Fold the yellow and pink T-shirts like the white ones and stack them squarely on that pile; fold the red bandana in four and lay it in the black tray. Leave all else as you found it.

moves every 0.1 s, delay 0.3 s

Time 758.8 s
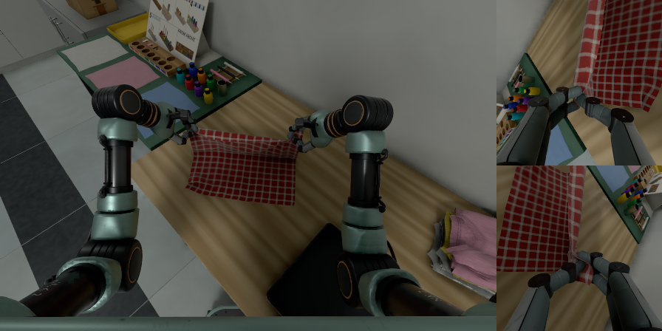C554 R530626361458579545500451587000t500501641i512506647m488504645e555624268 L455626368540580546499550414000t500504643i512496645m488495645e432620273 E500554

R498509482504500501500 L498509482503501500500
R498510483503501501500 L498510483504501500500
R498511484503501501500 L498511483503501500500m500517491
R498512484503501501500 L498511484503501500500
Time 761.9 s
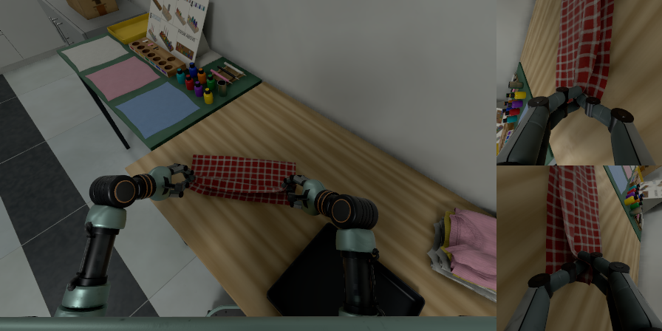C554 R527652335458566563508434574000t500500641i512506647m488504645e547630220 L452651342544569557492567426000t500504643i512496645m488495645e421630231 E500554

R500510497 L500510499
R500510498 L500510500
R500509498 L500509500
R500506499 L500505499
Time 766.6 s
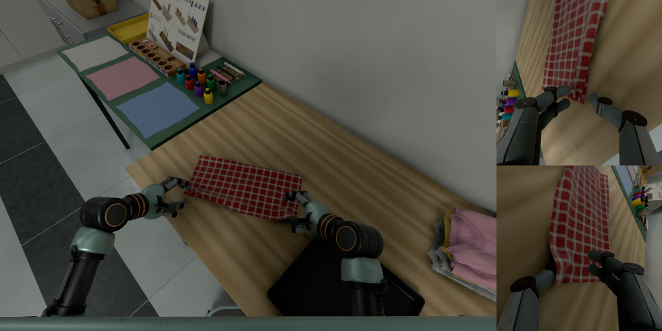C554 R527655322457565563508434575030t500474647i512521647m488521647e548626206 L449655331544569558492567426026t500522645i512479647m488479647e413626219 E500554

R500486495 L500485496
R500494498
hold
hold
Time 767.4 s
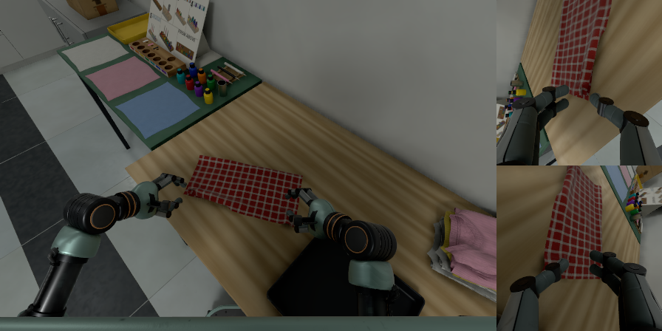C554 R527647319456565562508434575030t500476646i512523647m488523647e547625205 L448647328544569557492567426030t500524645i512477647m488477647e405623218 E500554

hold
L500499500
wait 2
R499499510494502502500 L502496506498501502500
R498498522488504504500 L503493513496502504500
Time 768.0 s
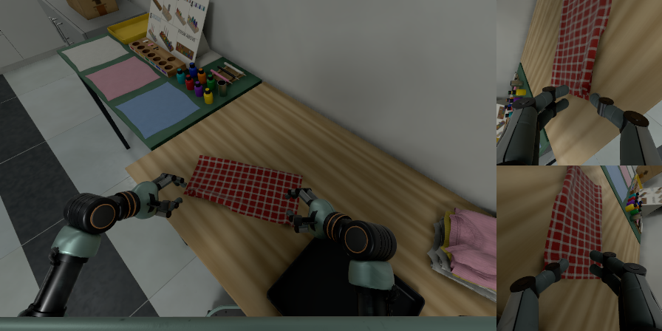C554 R527647319456565562508434575030t500476646i512523647m488523647e547625205 L448647328544569557492567426030t500524645i512477647m488477647e405623219 E500554

R497497529486506505500 L504492518494503504500
R497498529485506504500t500499500i500501500m500501500 L503493517494503503500t500501500i500499500m500499500
R496497527485506504500 L503492516494503503500
R496496527486506503500m500501500 L503492515494504503500i500499500
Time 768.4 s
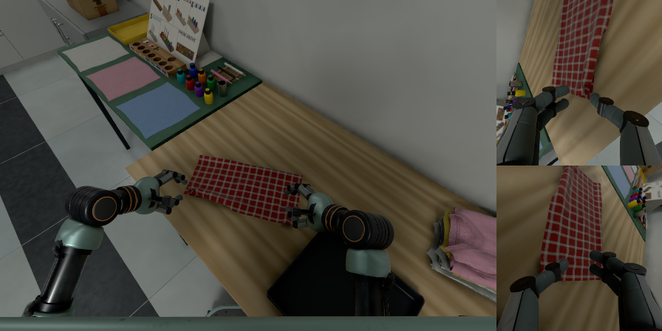C554 R527647324456568558512440579030t500476646i512523647m488523647e547628214 L448646331543571555489565425030t500524645i512477647m488477647e409625224 E500554

R497497526486506503500 L503492515494504502500
R497497527485506503500t500499500i500501500m500501500 L503492516494505502500t500501500i500499500m500499500
R497497527485506502500 L503491517494505501500
R497497527485506501500 L503492517494506501500i500499500
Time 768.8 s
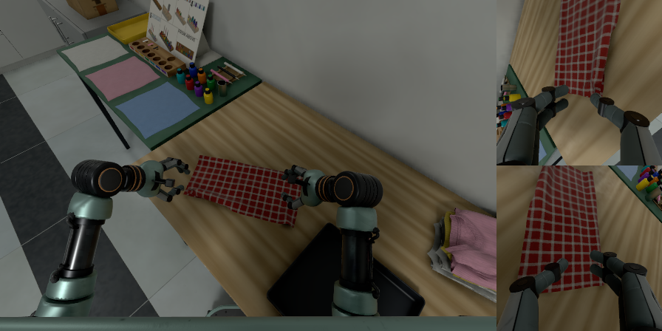C554 R525646333456576548521457588032t500475646i512524647m488524647e545631233 L449643336543577547484558420032t500525645i512476647m488476647e415628237 E500554

R497497527486507499500 L503492515494506500500
R497497527486508497500m500501500 L503492515494507500500i500499500m500499500
R495497527486508495500 L503492516495508500500
R495497527486509494500t500499500i500501500 L503492516495508500500t500501500
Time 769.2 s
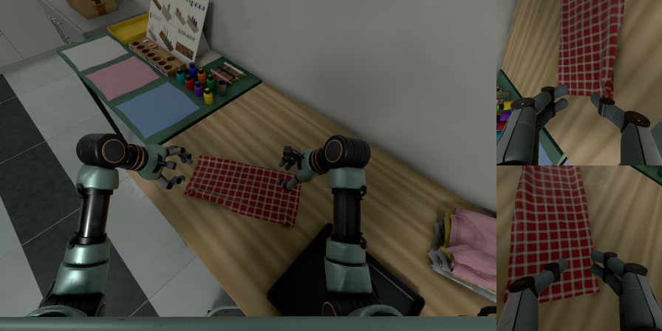C554 R523646346458585532531480593034t500474646i512525647m488524647e546628254 L450640344544582536475550417033t500526645i512475647m488475647e419627252 E500554

R496496526488510492500 L502492516494508500500
R496496526490510490500m500501500 L502492516494509499500t500501500i500499500m500499500
R495496526491510489500 L503492516495510499500
R495497526492510489500t500499500i500501500 L503492516495510499500t500501500
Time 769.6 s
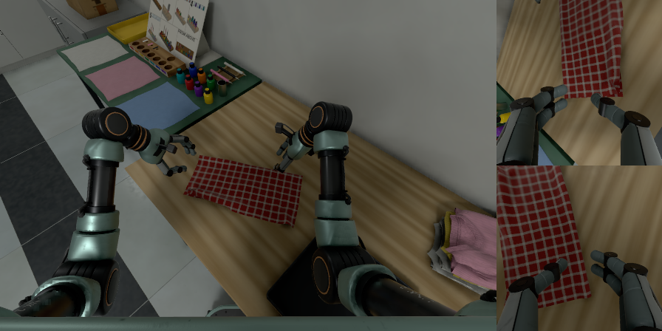C554 R522645357466592518541497591034t500474646i512525647m488525647e543620272 L452637351548584524466543416034t500526645i512475647m488475647e422623265 E500554

R495497526493511489500 L503492516495510499500
R496497524495510489500 L503492514495509499500
R498498514497506493500 L502495508497506500500
R499498504499503497500 L501497503
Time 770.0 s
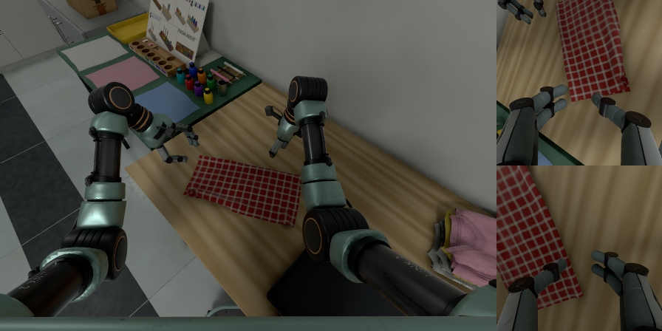C554 R520644368483598508554503584036t500473646i512526647m488526647e538608287 L453635358552585510455536418036t500527645i512474647m488474647e425616278 E500554

R501499498
L501497498
hold
hold
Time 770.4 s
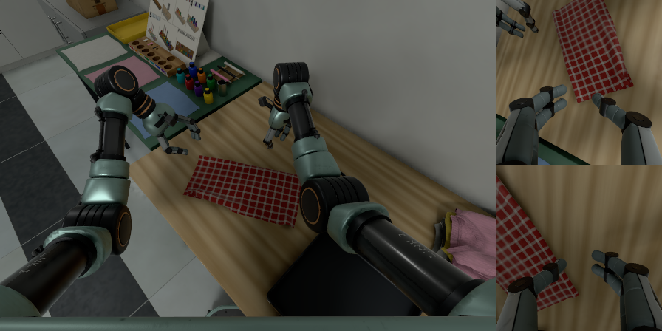C555 R519644375494600503563501578037t500472646i512526647m488526647e536598294 L453633361553585500448533421037t500528645i512474647m488474647e427610285 E500554

R501500499
hold
R501499498
hold
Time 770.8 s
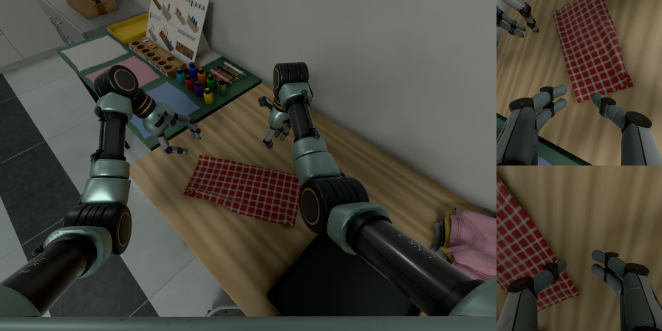C554 R519644375494600504563501578037t500472646i512526647m488526647e536598295 L453633361553585501448533421037t500528645i512474647m488474647e427610286 E500554

hold
hold
B500502498
B499507492
B498514484
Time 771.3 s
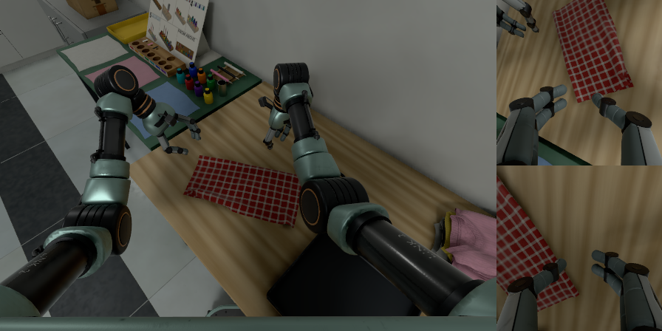C554 R519644375494600504563501578037t500472646i512526647m488526647e536598295 L454633361553585501448533421037t500528645i512474647m488474647e427610286 E500554

B497522475
B497529466
B497536458
B496543449
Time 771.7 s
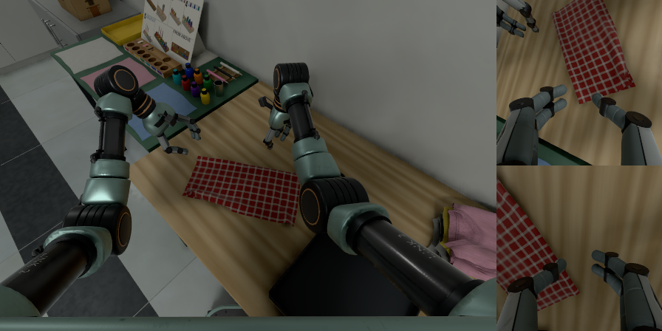C554 R519644375494600504563501578037t500472646i512526647m488526647e536598295 L453633361552585501448533421037t500528645i512474647m488474647e426610285 E500554

B496549443
B495555435
B496559430
B496563426
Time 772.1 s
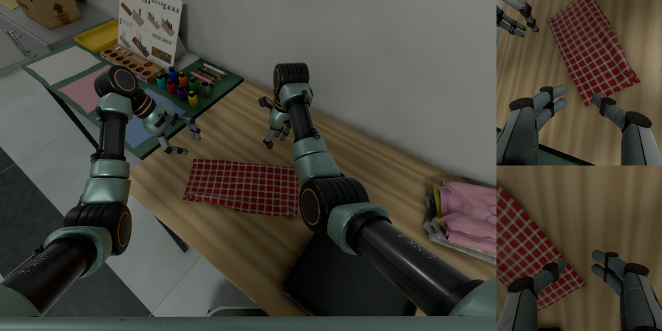C554 R519644375494600504563501578037t500472646i512526647m488526647e537598296 L453633361552585501448533421037t500528645i512474647m488474647e427610285 E500554

B496567423
B495570418
B495571417
B496572415
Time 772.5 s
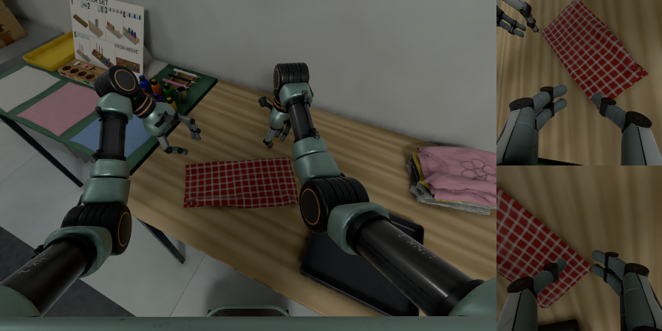C554 R519644375494600504563501578037t500472646i512526647m488526647e537598297 L453633362552585501448533421037t500528645i512474647m488474647e428610285 E500554

B496573414
B496573414
B496570418
B496568421
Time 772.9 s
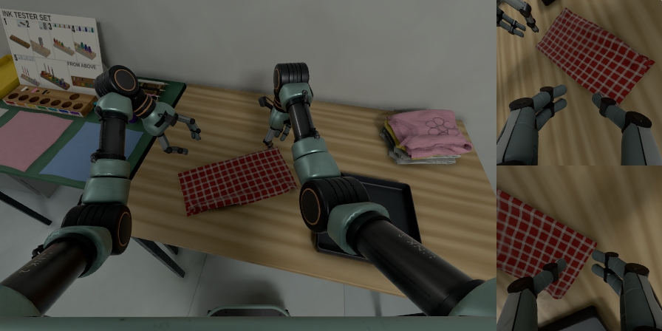C554 R519644375494600504563501578037t500472646i512526647m488526647e537598297 L453633362553585501448533421037t500528645i512474647m488474647e428610285 E500554

B495566423
B495562426
B496556433
B496553438
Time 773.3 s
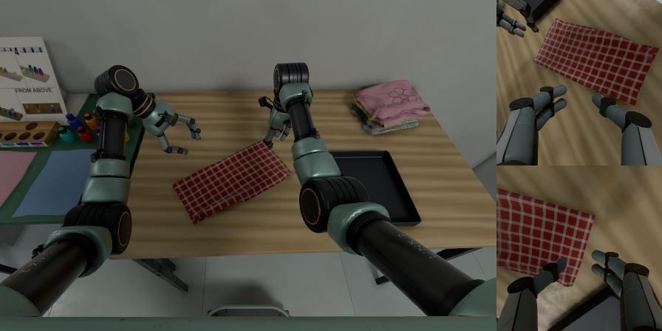C554 R519644375494600504563501578037t500472646i512526647m488526647e538598297 L453633362553585501448533421037t500528645i512474647m488474647e428610285 E500554

B496547446
B496539454
B497532462
B497525470
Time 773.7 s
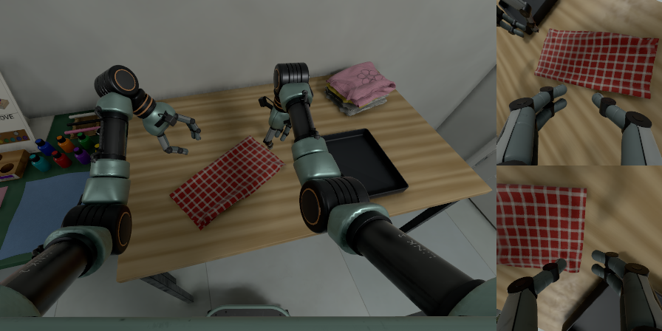C554 R519644375494600504563501578037t500472646i512526647m488526647e537598296 L454633362553585501448533421037t500528645i512474647m488474647e428610285 E500554

B498519478
B499510488
hold
hold
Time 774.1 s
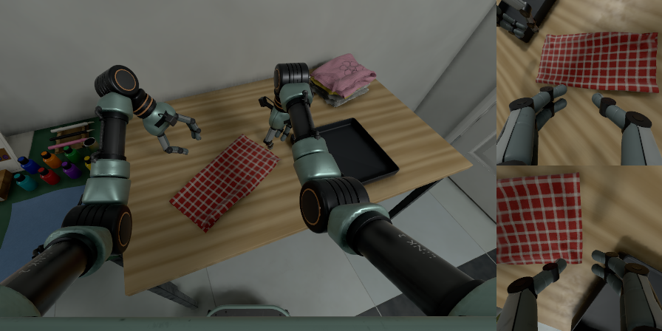C554 R519644375494600504563501578037t500472646i512526647m488526647e537598295 L454633362553585501448533421037t500528645i512474647m488474647e428610286 E500554

hold
hold
hold
R496507500500500499500
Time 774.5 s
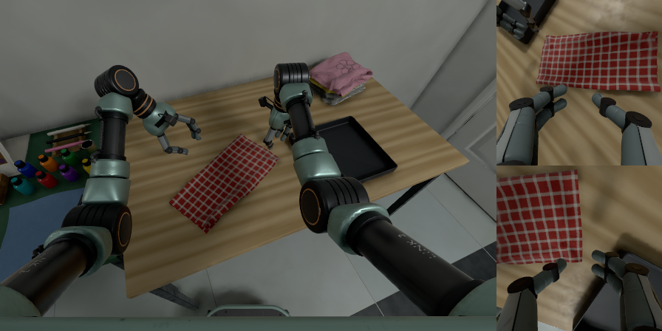C554 R519644375494600504563501578037t500472646i512526647m488526647e536598295 L454633361553585501448533421037t500528645i512474647m488474647e427610286 E500554

R493516501499500498500
R492519501498500497500
R493516501
R495515500500500498500
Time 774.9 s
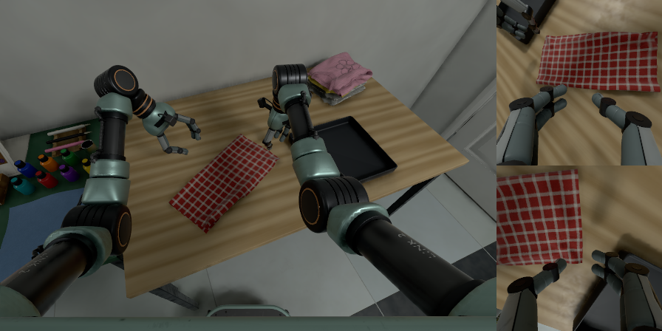C554 R518645375494600504563501578037t500472646i512526647m488526647e536598295 L454633361553585501448533421037t500528645i512474647m488474647e427610286 E500554

R497514499500500498500
R498512499
R499512499500499499500
R501511499
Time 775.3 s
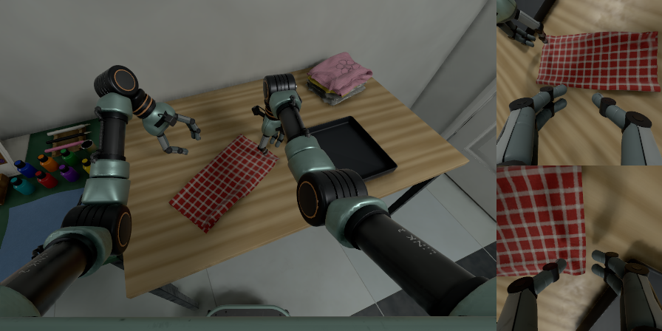C554 R515654376499600501563500578037t500472646i512526647m488526647e535595297 L453633361553585501448533421037t500528645i512474647m488474647e427610286 E500554

R501508499
R501505499500500500500
R501503498
hold
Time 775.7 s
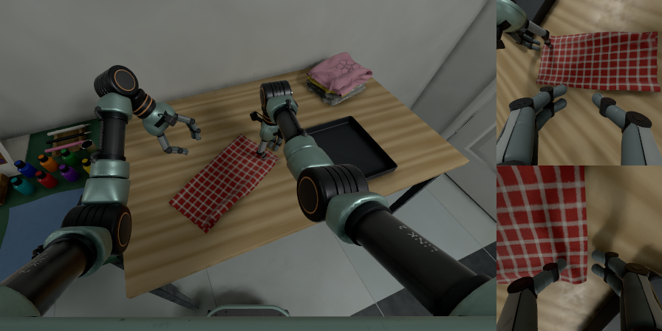C554 R515659376500600501562499578037t500472646i512526647m488526647e535593298 L454633361553585501448533421037t500528645i512474647m488474647e427610286 E500554

hold
Rt500503499i500497499m500497499
R500500498t500506498i500495498m500494498
Rt500502500i500498500m500498500
R500499497t500507498i500495499m500495499
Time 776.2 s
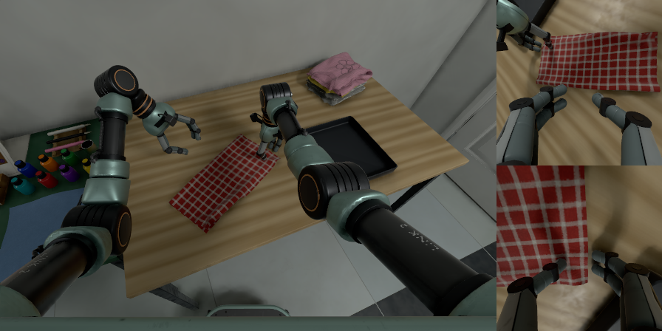C554 R515660376500600501562499578037t500472646i512526647m488526647e535592299 L453633361553585501448533421037t500528645i512474647m488474647e427610286 E500554

R500499496t500501501i500499501m500498501
R499499496t500506499i500495499m500495499
R499499497t500515495i500488496m500488496
R499499496t500524489i500480492m500480492
